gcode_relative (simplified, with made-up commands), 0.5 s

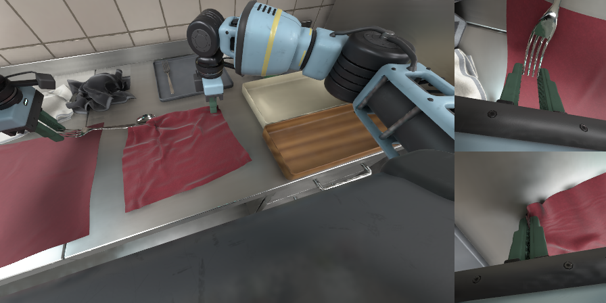R 588 -96 19, 0 1 -100, -100 10 0, 2. L 595 332 43, 10 0 -99, -99 0 -10, 23. Base. Head -17 57. Camera 190 -20 389, 52 -16 -84, -29 -96 0

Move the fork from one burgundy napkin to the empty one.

T1 G91 G1 X0.0 Y0.0 Z0.0 A0.0 B0.0 C0.0 S1.5
T2 G91 G1 X-9.1 Y45.3 Z5.4 A-0.1 B2.9 C0.0 S12.8
